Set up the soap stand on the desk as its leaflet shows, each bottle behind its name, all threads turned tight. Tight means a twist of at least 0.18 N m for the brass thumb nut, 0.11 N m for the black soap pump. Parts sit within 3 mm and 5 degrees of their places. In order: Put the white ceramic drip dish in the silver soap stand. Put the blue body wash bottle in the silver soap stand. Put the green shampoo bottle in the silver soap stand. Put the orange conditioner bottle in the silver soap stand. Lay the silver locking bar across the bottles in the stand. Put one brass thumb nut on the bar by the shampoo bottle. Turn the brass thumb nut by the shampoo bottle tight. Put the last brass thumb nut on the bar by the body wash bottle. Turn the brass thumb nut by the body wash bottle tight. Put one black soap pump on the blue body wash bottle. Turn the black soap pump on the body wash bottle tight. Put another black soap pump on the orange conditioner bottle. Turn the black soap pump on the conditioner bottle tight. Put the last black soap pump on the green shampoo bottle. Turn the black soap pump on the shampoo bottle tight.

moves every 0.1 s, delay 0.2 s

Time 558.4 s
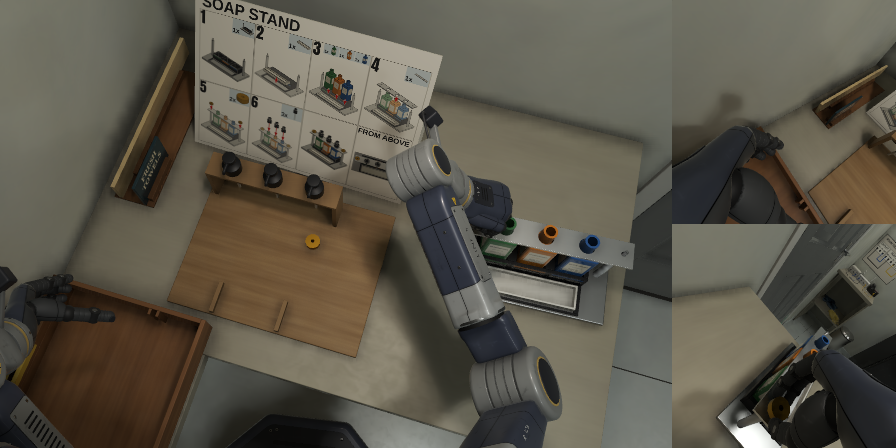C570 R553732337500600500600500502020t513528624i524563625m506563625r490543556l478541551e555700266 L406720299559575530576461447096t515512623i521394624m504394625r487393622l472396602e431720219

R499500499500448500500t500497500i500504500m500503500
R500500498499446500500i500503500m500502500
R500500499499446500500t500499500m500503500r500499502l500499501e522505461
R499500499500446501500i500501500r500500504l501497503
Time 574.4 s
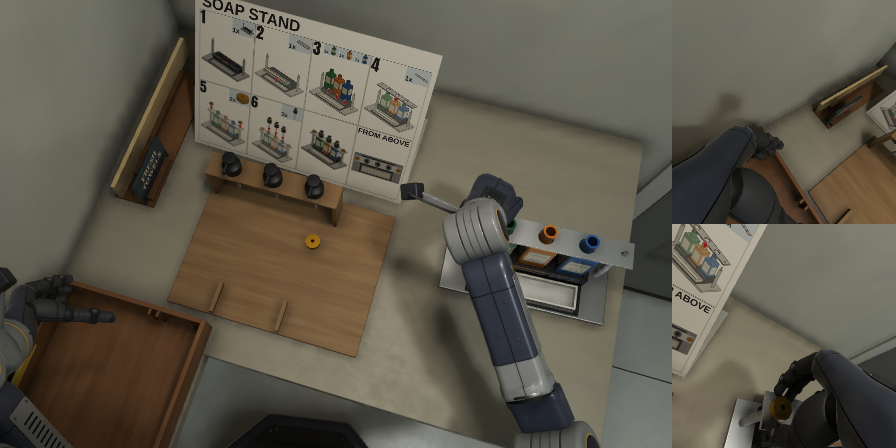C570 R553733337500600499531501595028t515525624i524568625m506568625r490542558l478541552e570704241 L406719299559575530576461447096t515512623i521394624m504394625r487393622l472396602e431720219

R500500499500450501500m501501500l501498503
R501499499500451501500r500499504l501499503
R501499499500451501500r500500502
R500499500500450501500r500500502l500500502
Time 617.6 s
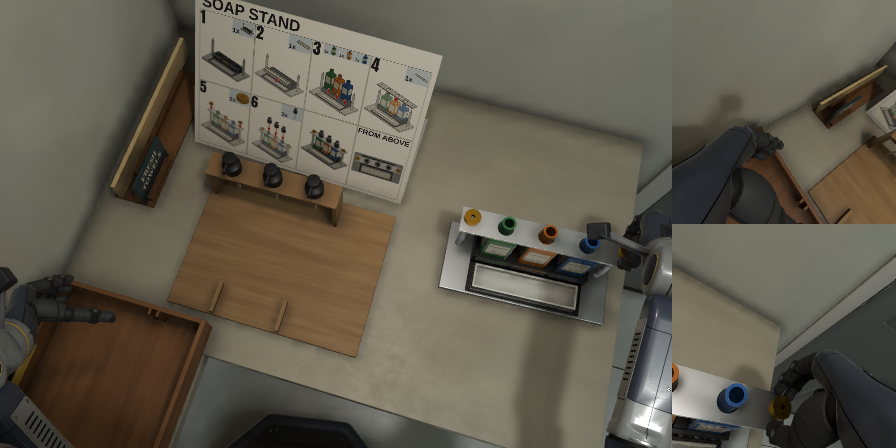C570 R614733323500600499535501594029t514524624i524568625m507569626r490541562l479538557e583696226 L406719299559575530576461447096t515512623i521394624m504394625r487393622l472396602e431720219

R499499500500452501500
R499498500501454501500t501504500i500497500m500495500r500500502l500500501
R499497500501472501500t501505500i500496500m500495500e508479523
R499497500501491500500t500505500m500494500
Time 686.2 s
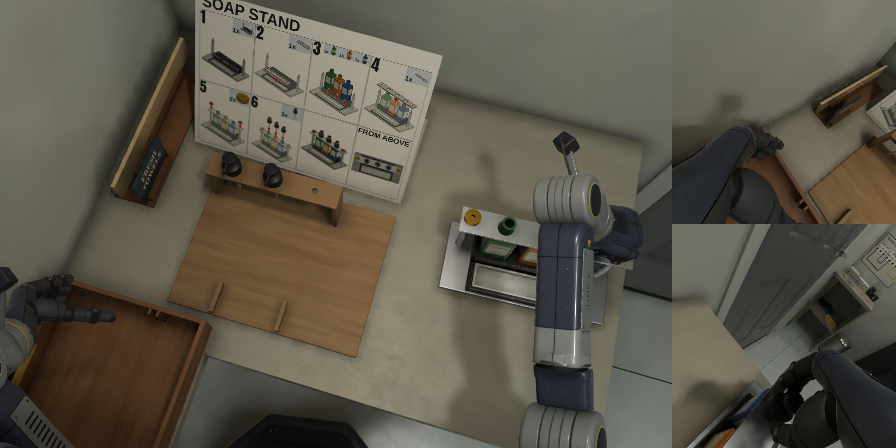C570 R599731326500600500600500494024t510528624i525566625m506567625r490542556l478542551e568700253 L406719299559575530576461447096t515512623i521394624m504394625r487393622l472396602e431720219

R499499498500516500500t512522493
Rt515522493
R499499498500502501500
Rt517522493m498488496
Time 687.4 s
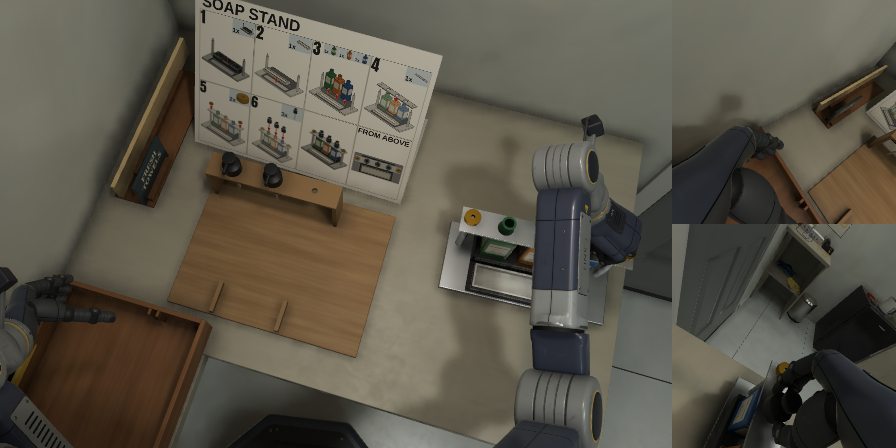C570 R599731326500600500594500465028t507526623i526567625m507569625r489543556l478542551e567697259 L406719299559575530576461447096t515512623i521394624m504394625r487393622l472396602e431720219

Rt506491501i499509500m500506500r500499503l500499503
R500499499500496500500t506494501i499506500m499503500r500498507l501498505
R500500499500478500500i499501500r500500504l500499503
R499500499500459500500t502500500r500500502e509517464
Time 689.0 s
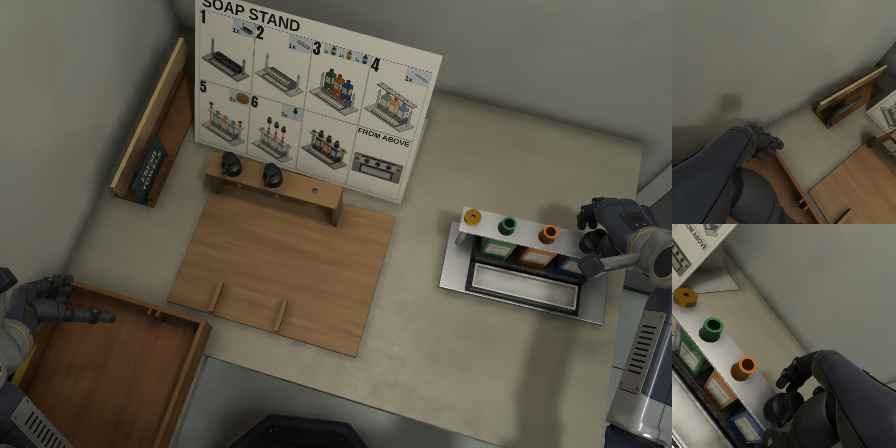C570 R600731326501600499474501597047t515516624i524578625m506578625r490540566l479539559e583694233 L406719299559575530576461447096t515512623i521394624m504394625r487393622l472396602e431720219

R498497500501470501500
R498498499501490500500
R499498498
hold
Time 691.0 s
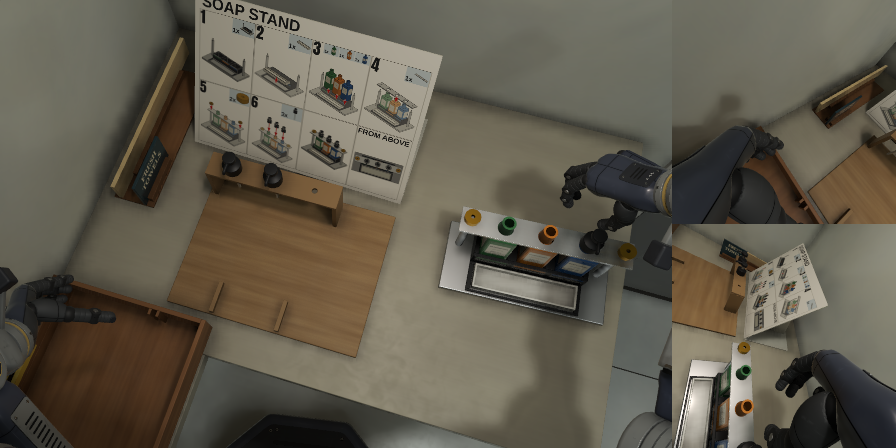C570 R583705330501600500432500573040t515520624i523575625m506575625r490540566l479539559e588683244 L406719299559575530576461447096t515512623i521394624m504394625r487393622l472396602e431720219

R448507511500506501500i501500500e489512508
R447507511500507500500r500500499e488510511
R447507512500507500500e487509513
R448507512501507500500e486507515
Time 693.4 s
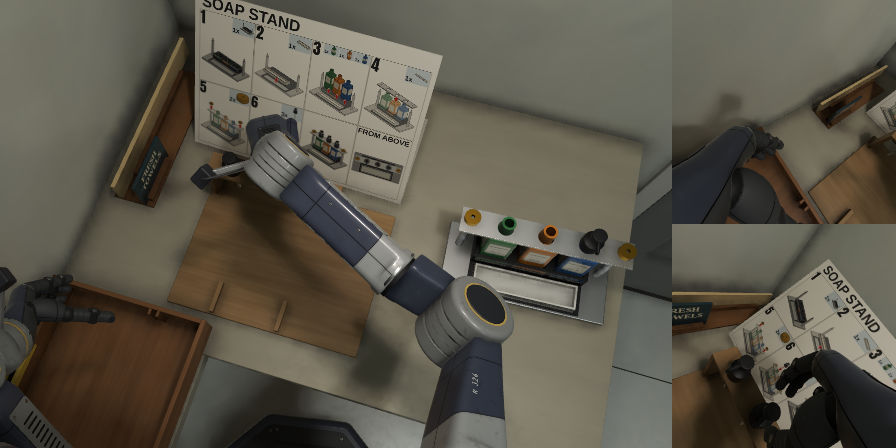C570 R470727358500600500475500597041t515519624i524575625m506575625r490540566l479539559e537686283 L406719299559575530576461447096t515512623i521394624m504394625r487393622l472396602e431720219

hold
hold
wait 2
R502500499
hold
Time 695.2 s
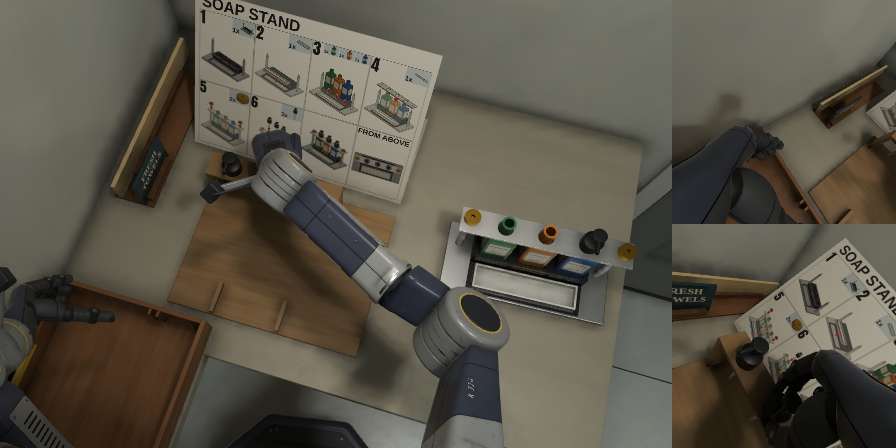C570 R470739358500600500475500597029t515525625i524569626m506568625r490540566l479539559e537690281 L406720299559575530576461447096t515512623i521394624m504394625r487393622l472396602e431720219

R501499499500501500500t501509498i500494499m500494499r500500498l500500498
Rt501514497i499492499m500493498r500500497
Rt501514497i499493499m500493498r500500497l501500497
Rr500500497
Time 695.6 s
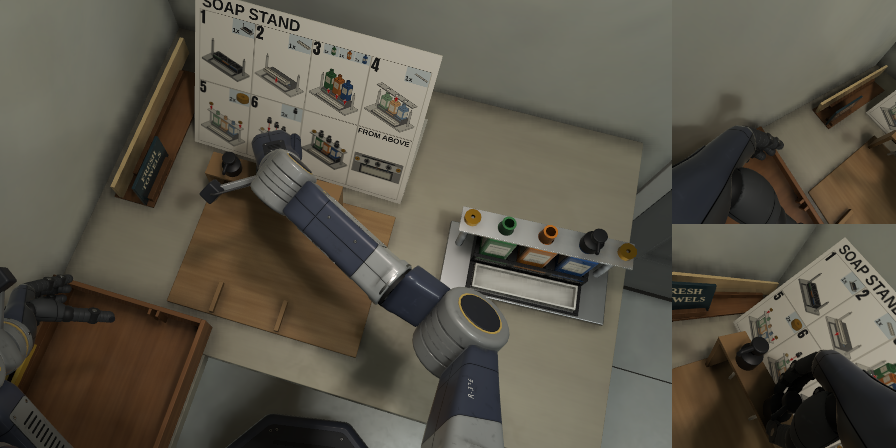C570 R470739358500600500476500597027t515526624i524568625m506567625r490540564l479539558e537690281 L406720299559575530576461447096t515512623i521394624m504394625r487393622l472396602e431720219

R500498499i499492498m500493498r500500497l501501498
R500493499r500500497l500500498
R500485499r500500497l500500498
R501471499
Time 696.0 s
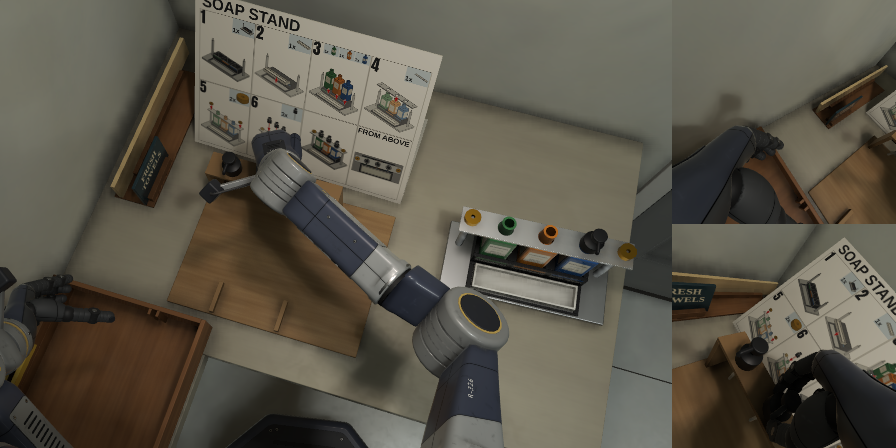C570 R470738358500600500476500597026t515526624i524567625m506567625r490540561l479540555e537690281 L406720299559575530576461447096t515512623i521394624m504394625r487393622l472396602e431720219

R501458499t501514496i499493498r500501497l500501498
R502450499e505479512
R505447498
R517450495r500501499l500501498
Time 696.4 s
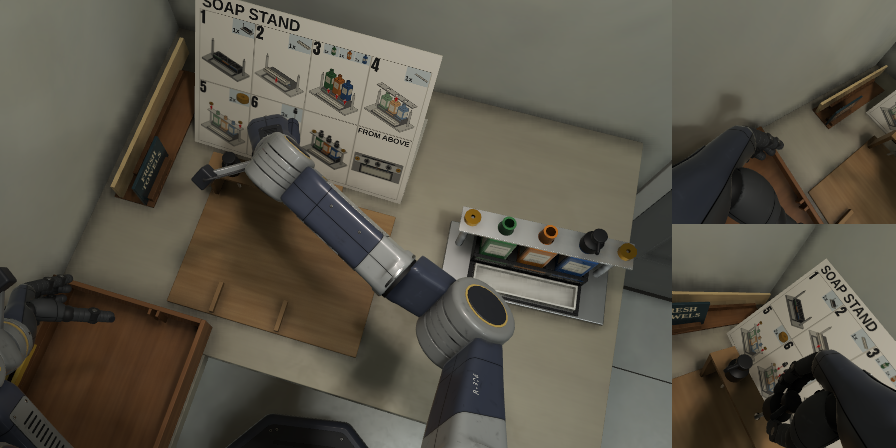C570 R471722358500600500476500597026t515526624i524567625m506567625r490541558l479541553e539684284 L406720299559575530576461447096t515512623i521394624m504394625r487393622l472396602e431720219

R529458492
R541472489500499500500
R549485487r499501499e536504486
R553493486499499500500e537507481
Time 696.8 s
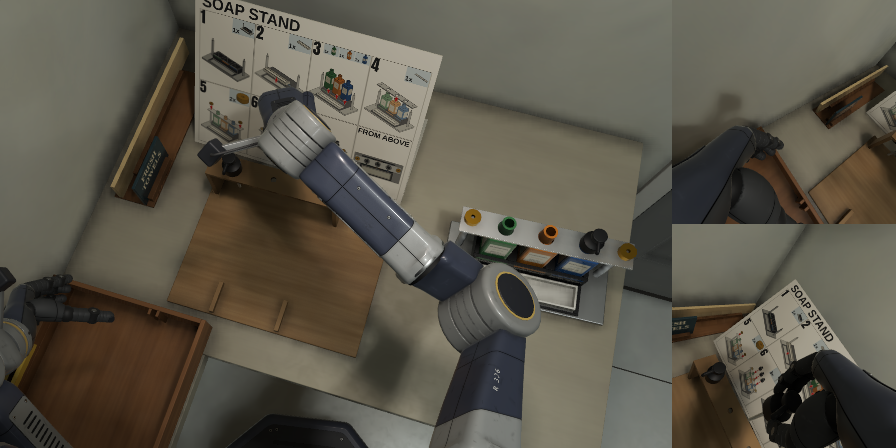C570 R482704355500600501476499597026t515526624i524567625m506567625r490541557l478542551e548680284 L406720299559575530576461447096t515512623i521394624m504394625r487393622l472396602e431720219

R554497486e535510477
R554498486e532510474
R553498486e529509473
R552498486500499500500e527508473
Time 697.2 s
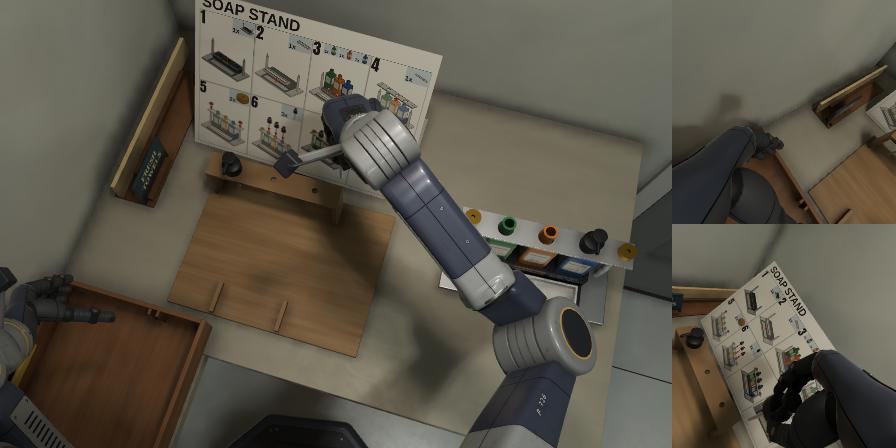C570 R506702349500600500475500597026t515526624i524567625m506567625r490542556l478542551e563684274 L406719299559575530576461447096t515512623i521394624m504394625r487393622l472396602e431720219

R552499486e525507473
R553498486
R553498486499499500500
R552497486
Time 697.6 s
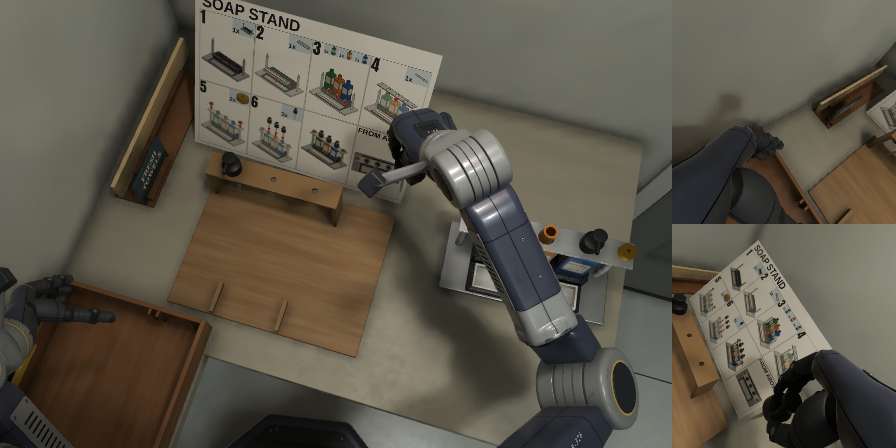C570 R530701343500600501474499597026t515526624i524567625m506567625r490542556l478542551e575688261 L406719299559575530576461447096t515512623i521394624m504394625r487393622l472396602e431720219

R552497486
R552498486500499499500e515499476
R552498486e514497477
R552498486e512496480
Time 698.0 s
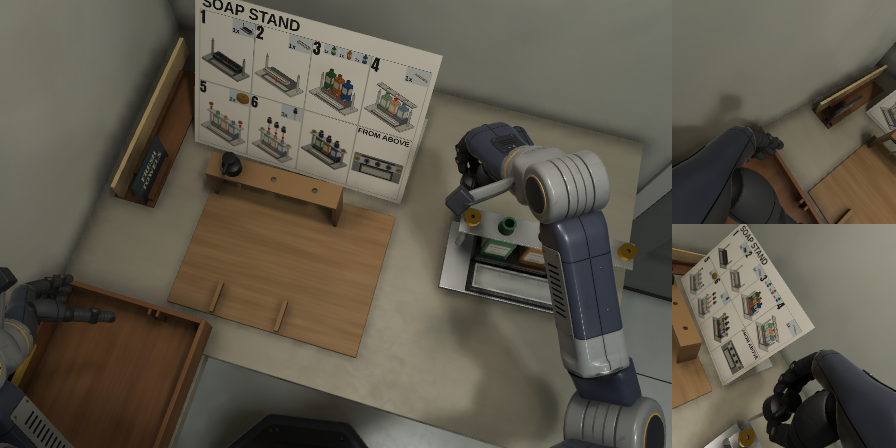C570 R553700337500600500472500596026t515526624i524567625m506567625r490542556l478542551e581689250 L406719299559575530576461447096t515512623i521394624m504394625r487393622l472396602e431720219

R552498486
R548502487
R541506489
R527509493
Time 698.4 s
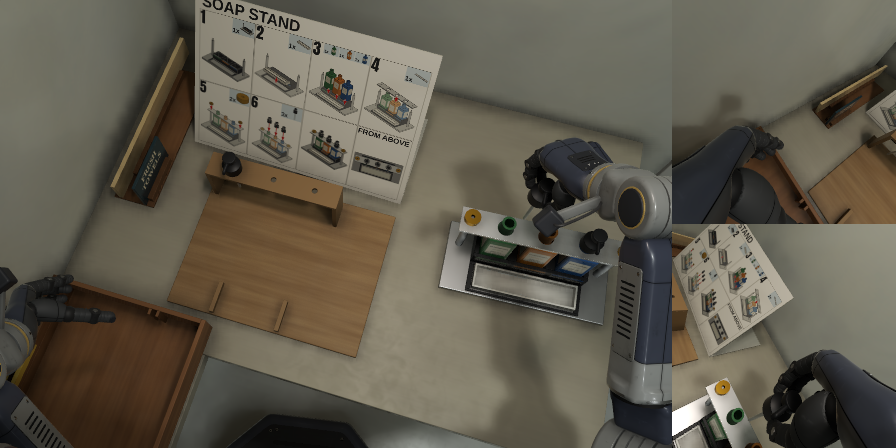C570 R576700332500600500472500596026t515526624i524567625m506567625r490542556l478542551e586688241 L406719299559575530576461447096t515512623i521394624m504394625r487393622l472396602e431720219

R513510496
R503507498
R499503499500499499500
R499501499
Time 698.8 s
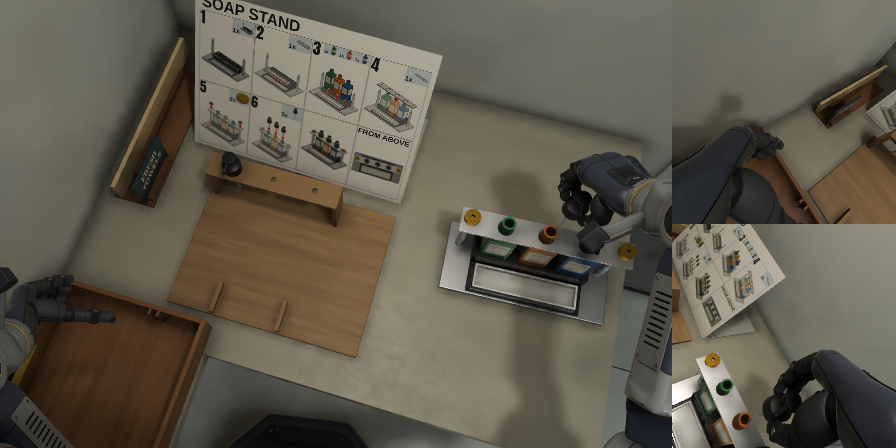C570 R584704330500600500472500596026t515526624i524567625m506567625r490542556l478542551e586690238 L406719299559575530576461447096t515512623i521394624m504394625r487393622l472396602e431720219

R499501499500500500500
hold
hold
hold
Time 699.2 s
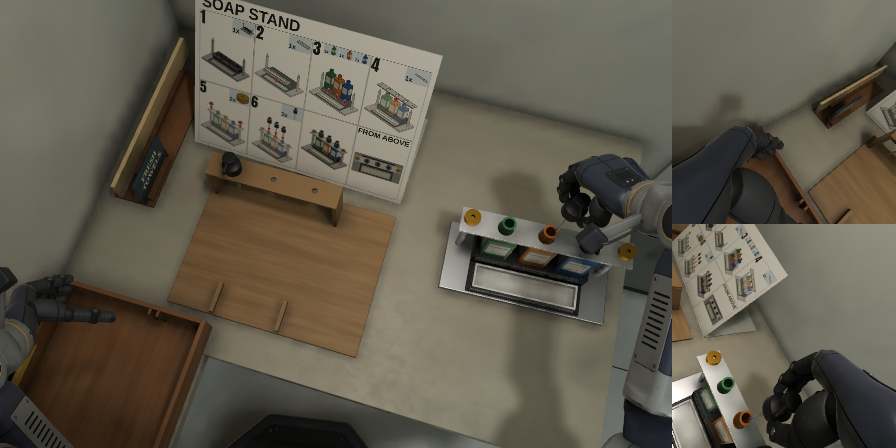C570 R584705330500600500472500596026t515526624i524567625m506567625r490542556l478542551e585690238 L406719299559575530576461447096t515512623i521394624m504394625r487393622l472396602e431720219

hold
R498499499
R497499499
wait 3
R498501499502497500500
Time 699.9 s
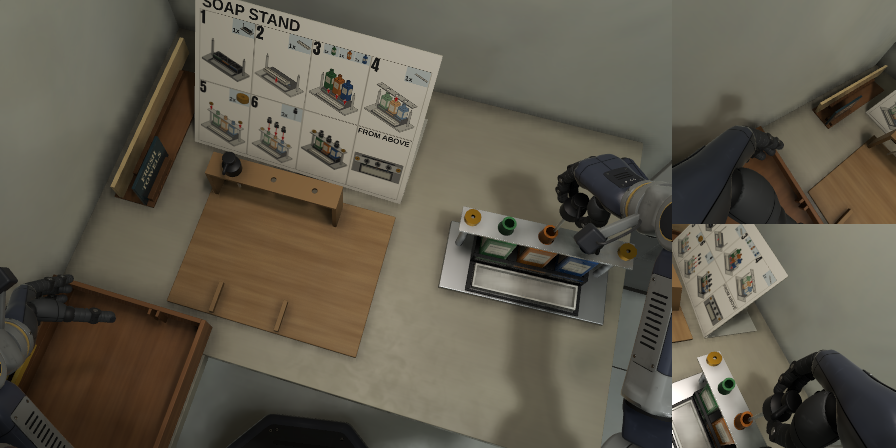C570 R584705330501600500472500596026t515526624i524567625m506567625r490542556l478542551e585690238 L406719299559575530576461447096t515512623i521394624m504394625r487393622l472396602e431720219

R498504499503495500500
R499510499502495499500
R499517499
R499523499501499500500e494509493
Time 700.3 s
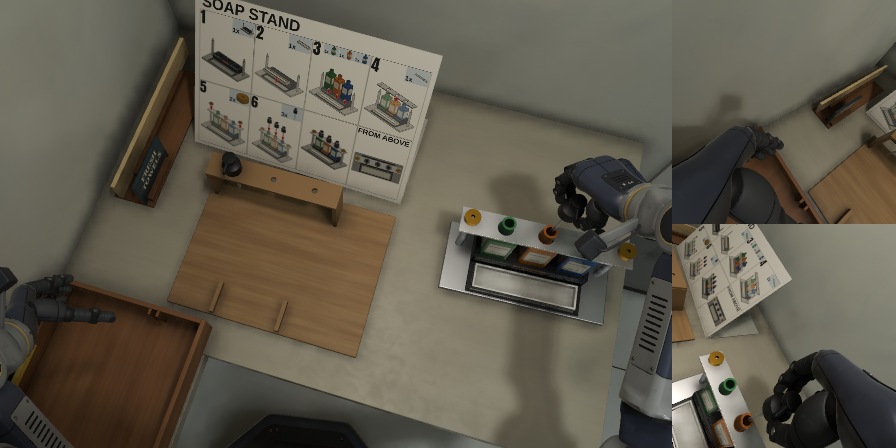C570 R584708330501600503466498594026t515526624i524567625m506567625r490542556l478542551e584692237 L406719299559575530576461447096t515512623i521394624m504394625r487393622l472396602e431720219

R499526499e494510492
R499527498
R499525499
R499518499
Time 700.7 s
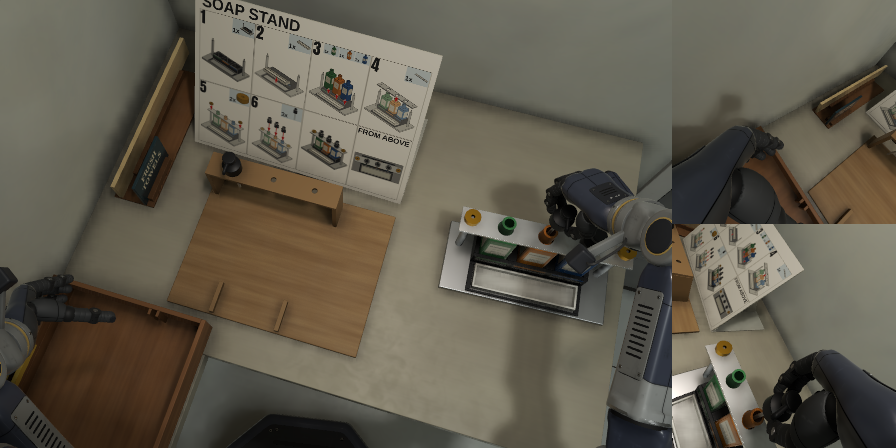C570 R583719330501600503465497594026t515526624i524567625m506567625r490542556l478542551e581697234 L406719299559575530576461447096t515512623i521394624m504394625r487393622l472396602e431720219

R499511499
R499508499
R499507499
R499505499
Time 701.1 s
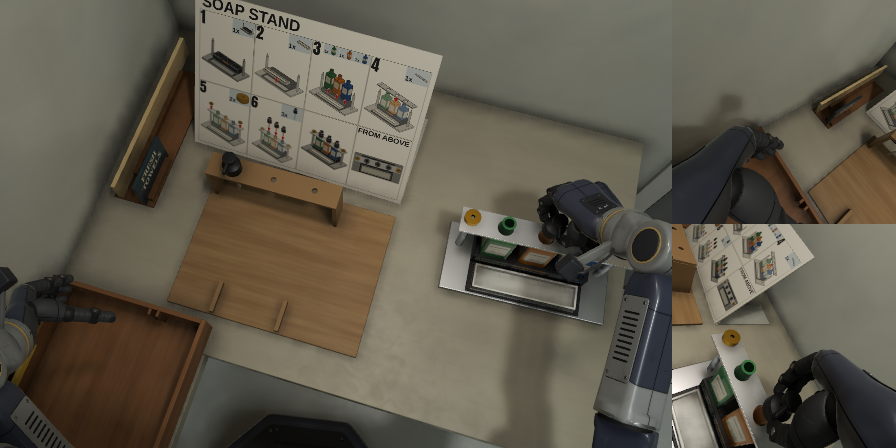C570 R583726330501600503465497594026t515526624i524567625m506567625r490542556l478542551e579699233 L406719299559575530576461447096t515512623i521394624m504394625r487393622l472396602e431720219

R500505499
R500505499
R499504499
R499502499t502513497r500501500
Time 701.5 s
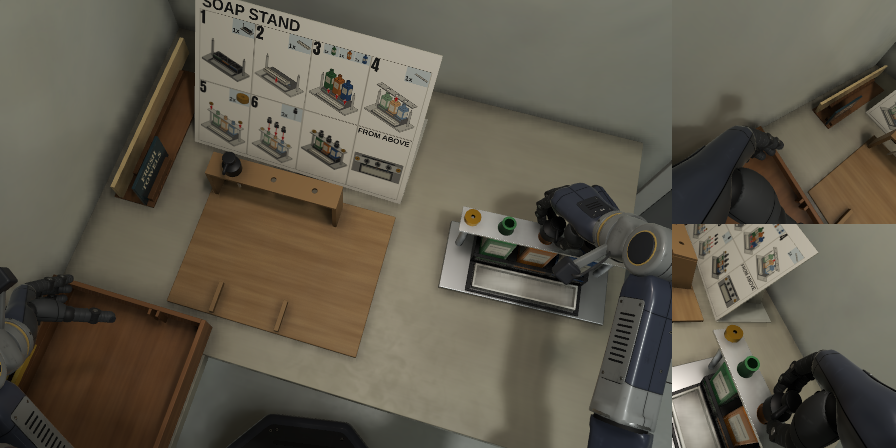C570 R584729330501600503465497594026t515526624i524567625m506567625r490542556l478542551e578700233 L406719299559575530576461447096t515512623i521394624m504394625r487393622l472396602e431720219

hold
hold
R499500500498506501500
R499500501496513501500
R498500501497521501500
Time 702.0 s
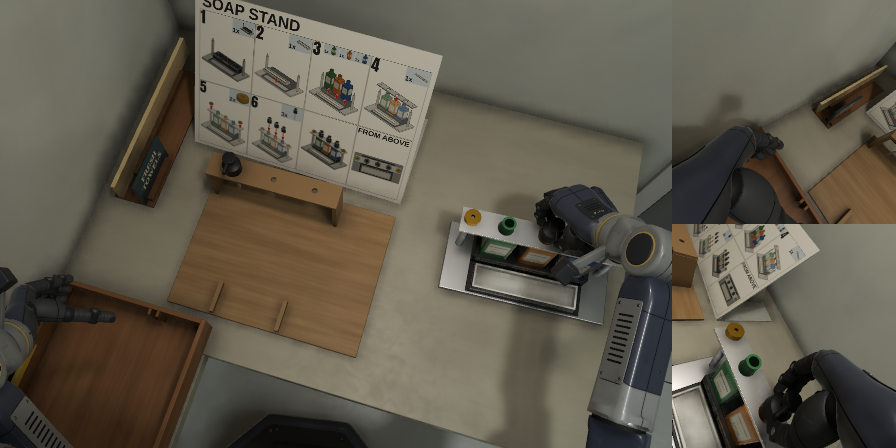C570 R584729330501600503467497594026t515526624i524567625m506567625r490543556l478542551e578700233 L406719299559575530576461447096t515512623i521394624m504394625r487393622l472396602e431720219

R498500500499530500500
R499501499500538500500
R499501500500544500500e484512502
R499500500500546499500
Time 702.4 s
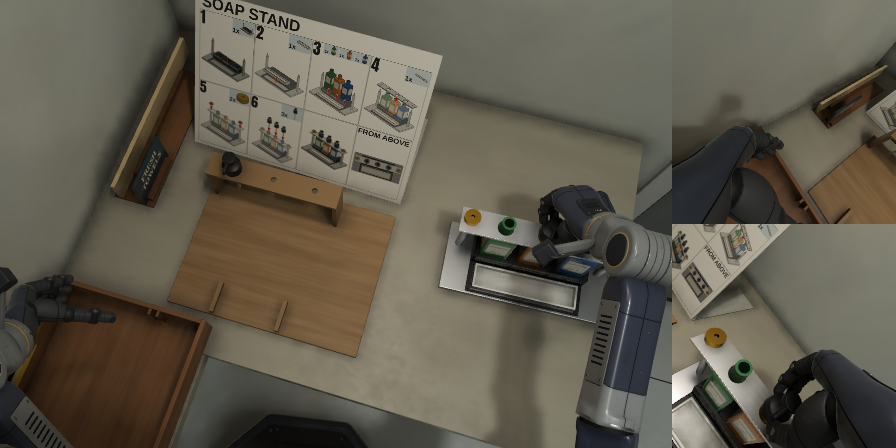C570 R584729330500600499504501600026t515526624i524567625m506566625r490543556l478542551e573705232 L406719299559575530576461447096t515512623i521394624m504394625r487393622l472396602e431720219

R499500500500546499500
R499501500500547500500
R499501500500547500500e493495530
R499500500500547499500
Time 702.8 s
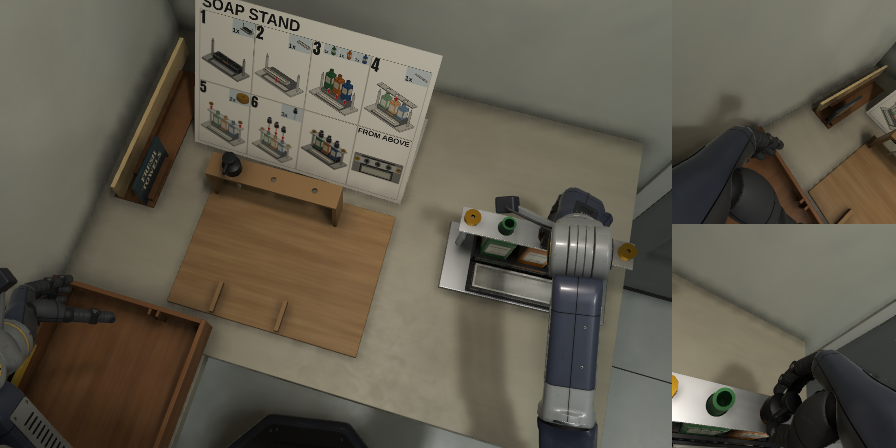C570 R583729330499600500567501574026t515525624i524566625m506566625r490543556l478542551e567708239 L406719299559575530576461447096t515512623i521394624m504394625r487393622l472396602e431720219

R499500500499544499500t502511498i499496499m500496498
R499500500499527500500t501504500i500499500m500498500
R499500500500505500500t500499500i500501500m500501500
R500501500500479500500t501498500i500502500m500502500e506505483
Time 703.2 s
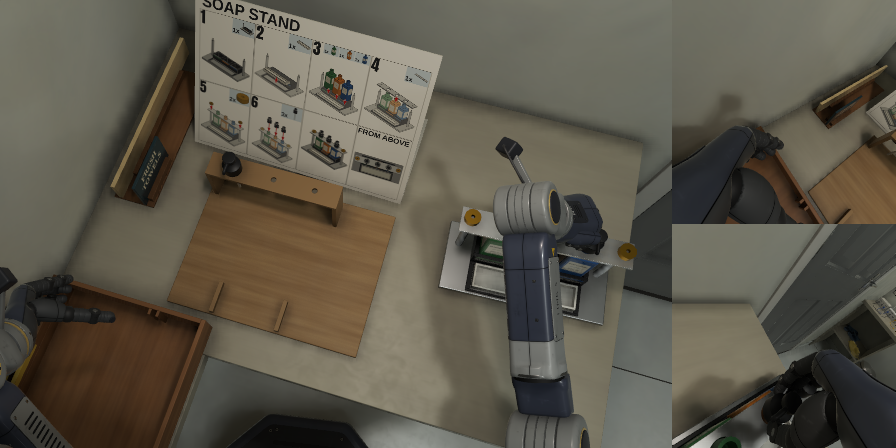C570 R583729330500600500598500518026t514525624i524567625m506567625r490543556l478542551e564704252 L406719299559575530576461447096t515512623i521394624m504394625r487393622l472396602e431720219

R500501499500457500500t501497500i500503500m500503500
R500499498500447500500t501497500i500503500
R499498499500445500500m500503500e511503466
R499499499501446500500t500499500i500502500r500499502l500499501
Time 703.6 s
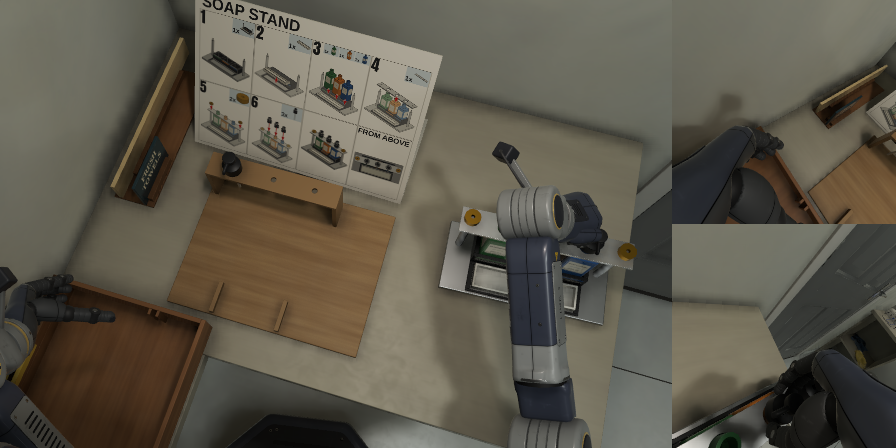C570 R583730330500600499583501555032t514522625i524569625m506569625r490543556l478542551e566707240 L406719299559575530576461447096t515512623i521394624m504394625r487393622l472396602e431720219

R500499499501446501500r500498506l501498505
R501499499500446501500m500501500r500499504l500498504
R501498499501450500500t501506500i500497500m500496500r500499508l501499507
R501498500502469501500i500496500m500495500e516486503
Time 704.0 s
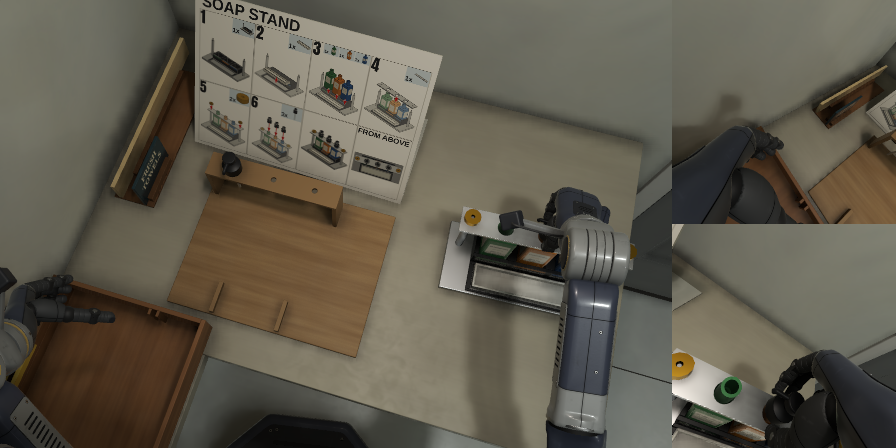C570 R583730330500600498515501599036t514521625i524572625m506572625r490541560l478540554e574704232 L406719299559575530576461447096t515512623i521394624m504394625r487393622l472396602e431720219

R500498499501489501500t500506500i500496500m500495500
R499498499t500500499i500496500m500495500l500500501
Ri500496500
Rt500507499i499499500m500498499r500500499
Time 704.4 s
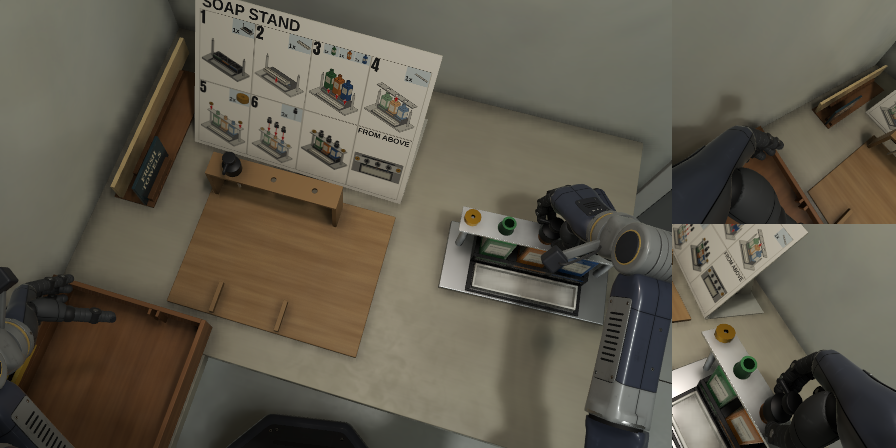C570 R584730330500600500477500597029t515524625i524568625m506567625r490540566l479539559e578700233 L407719299559575530576461447096t515512623i521394624m504394625r487393622l472396602e431720219

Rt501515497i499498499m500498498r500500497l500500498
R499499499500504500500t501519496i499496499m500496498l501500497
R499499499500523500500t502516496i499494498m500494498r500500497
R499499499500543500500r500500497l501501497
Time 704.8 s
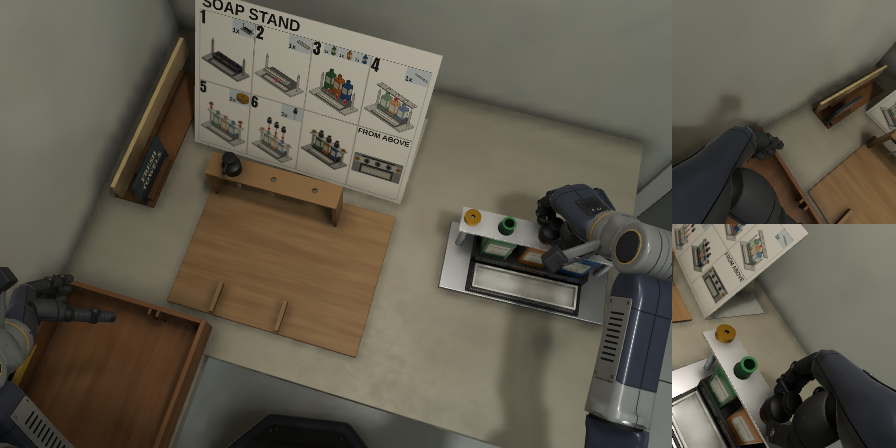C570 R583730330500600500480500598026t515526624i524567625m507566625r490540564l479539558e578701233 L406719299559575530576461447096t515512623i521394624m504394625r487393622l472396602e431720219

R499499500500552499500m499493498r500500497
R498499500500554499500r500500497l500500498
R499499500500555499500r500500497l500500498e486504523
R499499500500555499500
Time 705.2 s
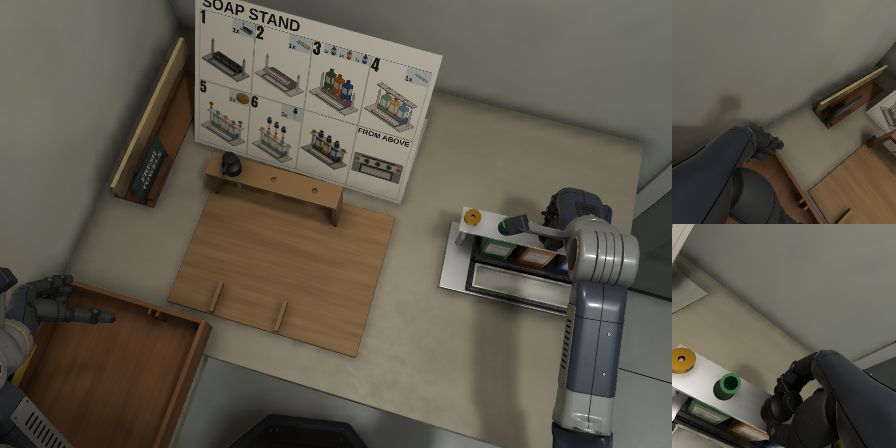C570 R583730330499600499550501587026t515526624i523567625m506566625r490540560l479540555e569707234 L406719299559575530576461447096t515512623i521394624m504394625r487393622l472396602e431720219

R500499500500555499500r500501497l500501498
R500499501500551499500t501511498i500495499m500495498r500501498e492487541
R499499501500532499500t501504500i500498500m500498500r500500501l500500501
Rt501499500i500501500m500501500
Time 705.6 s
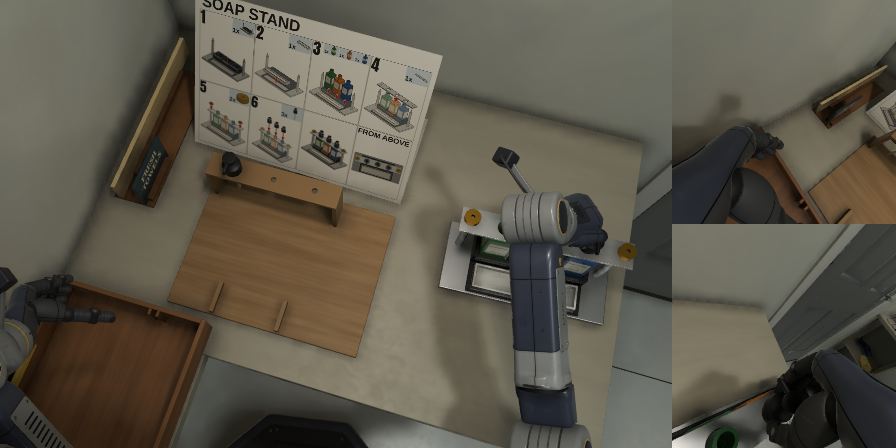C570 R583730330499600499597501524026t514526624i523567625m506566625r490541557l478541552e565704249 L406719299559575530576461447096t515512623i521394624m504394625r487393622l472396602e431720219

Rt502498500i500503500m500502500
Rt502497500i500504500m500503500
Rt501497500i500505500m500504500
R500499499500501500500t500493500i500507500m500509500r500500502l501499502
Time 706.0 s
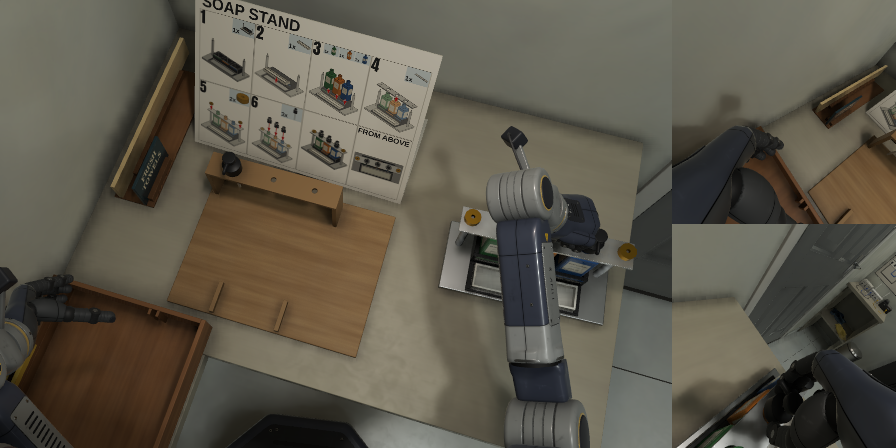C570 R583730330500600500599500515032t515523625i523570625m506569625r490541559l478540554e564703252 L406719299559575530576461447096t515512623i521394624m504394625r487393622l472396602e431720219

Ri500506500r500498503l501499504
Rr500498503l500499504
Rr500500502l500500503
R499499499500496500500r500500502l500500502
